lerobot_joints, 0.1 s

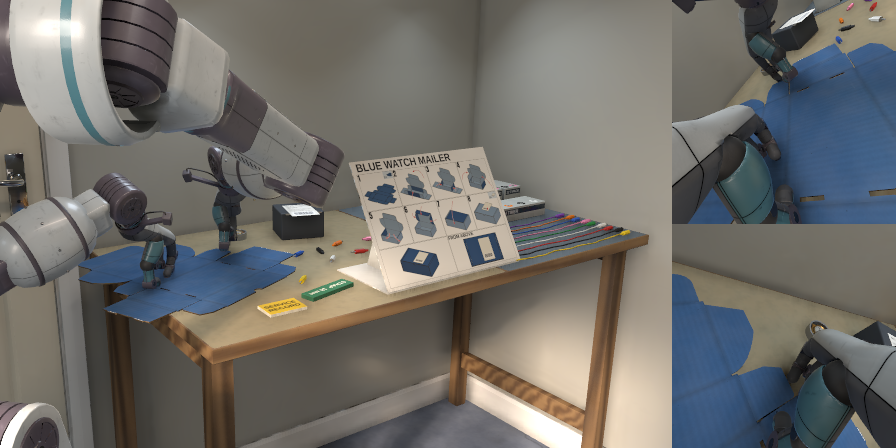R joints 73 22 -69 63 50 -63 28, 852 -82 15, -22 -5 -97, 95 22 -22, 28, tips 24 26 133, 24 94 137, 9 54 93. L joints 31 13 -35 105 0 -80 36, 646 7 -1, 1 -1 -100, -100 4 -1, 23, tips 24 -29 131, 25 -89 132, 8 -54 82. Torso joints 539. Base. Camera -805 -580 557, 96 13 -26, 14 -99 1
{"right_j1.pos": 73.3, "right_j2.pos": 21.8, "right_j3.pos": -69.1, "right_j4.pos": 63.2, "right_j5.pos": 50.3, "right_j6.pos": -63.3, "right_j7.pos": 27.8, "right_grip.pos": 23, "right_thumb_x.pos": 24.2, "right_thumb_y.pos": 26.0, "right_thumb_z.pos": 133.0, "right_index_x.pos": 24.0, "right_index_y.pos": 94.0, "right_index_z.pos": 136.5, "right_middle_x.pos": 8.6, "right_middle_y.pos": 54.4, "right_middle_z.pos": 92.9, "left_j1.pos": 30.9, "left_j2.pos": 13.0, "left_j3.pos": -35.4, "left_j4.pos": 105.2, "left_j5.pos": -0.1, "left_j6.pos": -80.4, "left_j7.pos": 36.2, "left_grip.pos": 19, "left_thumb_x.pos": 24.1, "left_thumb_y.pos": -28.7, "left_thumb_z.pos": 131.2, "left_index_x.pos": 25.2, "left_index_y.pos": -89.4, "left_index_z.pos": 132.4, "left_middle_x.pos": 8.4, "left_middle_y.pos": -54.2, "left_middle_z.pos": 82.4, "t1.pos": 539.4, "forward.pos": 0.0, "left.pos": 0.0, "turn_left.pos": 0.0}

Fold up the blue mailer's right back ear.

{"right_j1.pos": 73.8, "right_j2.pos": 22.8, "right_j3.pos": -68.7, "right_j4.pos": 66.5, "right_j5.pos": 50.5, "right_j6.pos": -65.6, "right_j7.pos": 28.8, "right_grip.pos": 11, "right_thumb_x.pos": 24.4, "right_thumb_y.pos": 26.1, "right_thumb_z.pos": 133.1, "right_index_x.pos": 25.5, "right_index_y.pos": 84.5, "right_index_z.pos": 134.0, "right_middle_x.pos": 8.8, "right_middle_y.pos": 54.3, "right_middle_z.pos": 93.4, "left_j1.pos": 30.8, "left_j2.pos": 13.1, "left_j3.pos": -35.8, "left_j4.pos": 104.3, "left_j5.pos": -0.3, "left_j6.pos": -79.8, "left_j7.pos": 36.0, "left_grip.pos": 20, "left_thumb_x.pos": 24.5, "left_thumb_y.pos": -28.1, "left_thumb_z.pos": 132.7, "left_index_x.pos": 25.1, "left_index_y.pos": -89.0, "left_index_z.pos": 134.5, "left_middle_x.pos": 8.4, "left_middle_y.pos": -54.6, "left_middle_z.pos": 84.5, "t1.pos": 538.5, "forward.pos": 0.0, "left.pos": 0.1, "turn_left.pos": 0.0}
